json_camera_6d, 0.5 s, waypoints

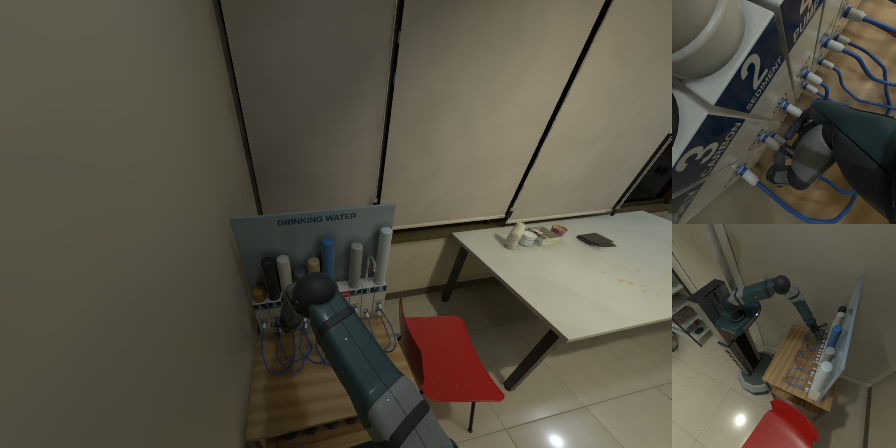R -248 441 959, -79 37 50, 62 46 64, 14, tips 17 27 106, 17 68 107, 6 44 74. Camera 1775, 0 -84 -54
{"arm": {"position": [-0.248, 0.441, 0.959], "rotation": [-0.006, -0.810, 0.586, 0.618, 0.458, 0.639], "gripper": 0.014, "thumb": [0.017, 0.027, 0.106], "index": [0.017, 0.068, 0.107], "middle": [0.006, 0.044, 0.074]}}

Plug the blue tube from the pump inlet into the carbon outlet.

{"arm": {"position": [-0.233, 0.418, 0.921], "rotation": [-0.059, -0.822, 0.566, 0.610, 0.419, 0.673], "gripper": 0.019, "thumb": [0.017, 0.026, 0.106], "index": [0.016, 0.077, 0.108], "middle": [0.006, 0.044, 0.074]}}
